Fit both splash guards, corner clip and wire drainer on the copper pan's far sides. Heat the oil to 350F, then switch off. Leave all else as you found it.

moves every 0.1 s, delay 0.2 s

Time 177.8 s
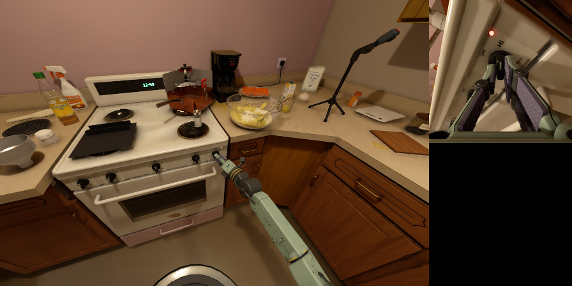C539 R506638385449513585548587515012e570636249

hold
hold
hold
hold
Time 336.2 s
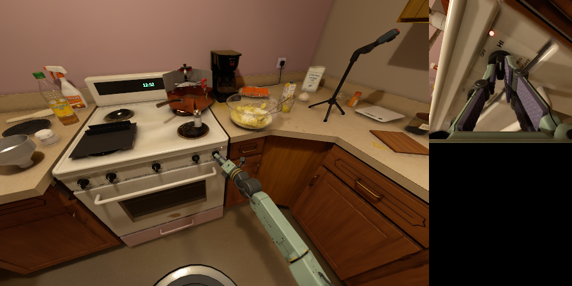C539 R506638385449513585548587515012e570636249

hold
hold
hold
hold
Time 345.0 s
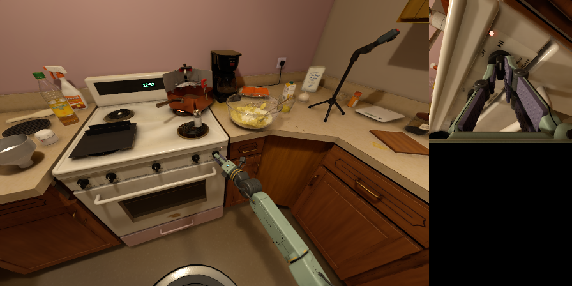C539 R506638385449513585548587515012e570636249

hold
hold
hold
hold
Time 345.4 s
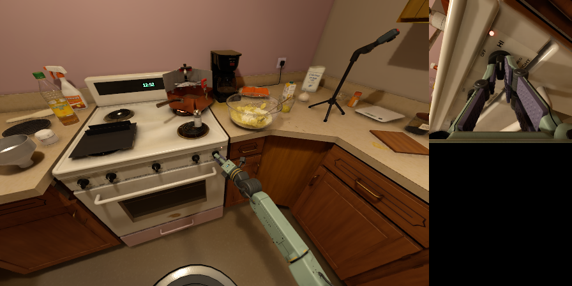C539 R506638385449513585548587515012e570636249

hold
hold
hold
hold
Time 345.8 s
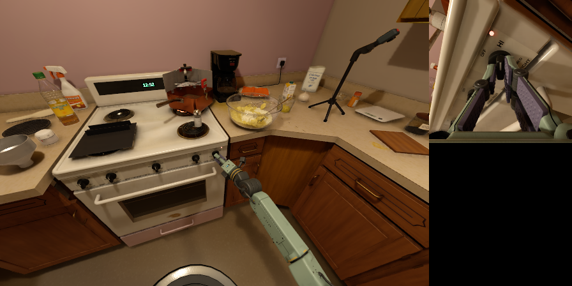C539 R506638385449513585548587515012e570636249

hold
hold
hold
hold
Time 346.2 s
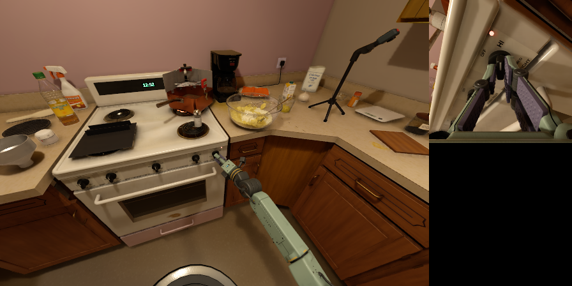C539 R506638385449513585548587515012e570636249

hold
hold
hold
hold
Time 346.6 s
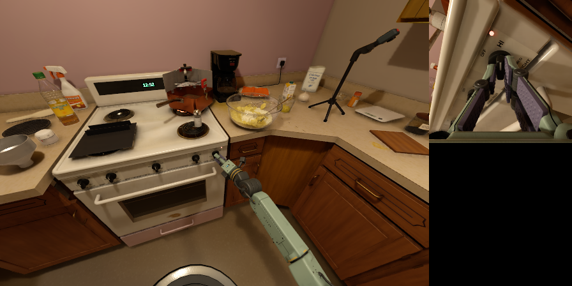C539 R506638385449513585548587515012e570636249

hold
hold
hold
hold
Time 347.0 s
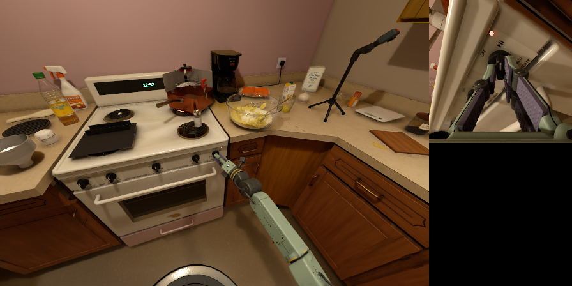C539 R506638385449513585548587515012e570636249

hold
hold
hold
hold
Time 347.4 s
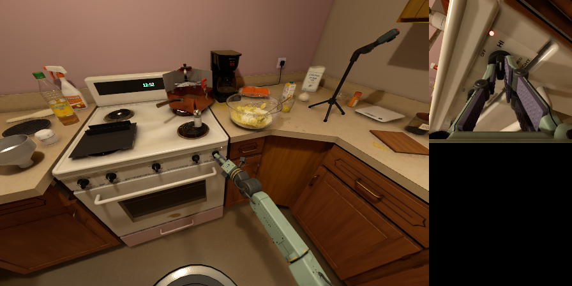C539 R506638385449513585548587515012e570636249

hold
hold
hold
hold
